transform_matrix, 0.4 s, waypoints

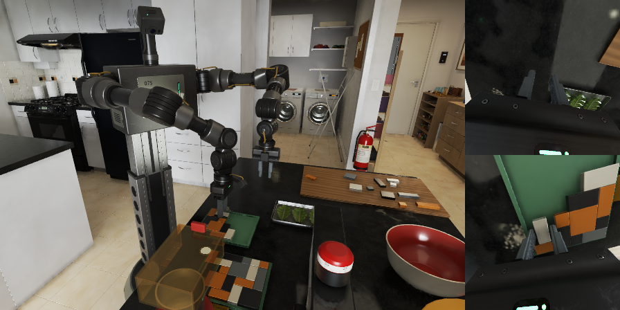R 522 -5 938, 6 -10 -99, 50 -86 12, 30. L 514 248 1012, 0 0 -100, 86 50 0, 30. Base. Camera 1172 -536 1496, -69 62 -36, 67 74 0
right matrix: 0.862 0.503 0.058 0.522 0.507 -0.856 -0.101 -0.005 -0.001 0.116 -0.993 0.938; gripper: 0.030
left matrix: -0.505 0.863 0.002 0.514 0.863 0.505 -0.005 0.248 -0.005 -0.001 -1.000 1.012; gripper: 0.030
base: 0.000 0.000 0.000

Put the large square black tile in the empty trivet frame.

right matrix: 0.862 0.495 0.108 0.525 0.506 -0.844 -0.177 -0.011 0.004 0.207 -0.978 0.941
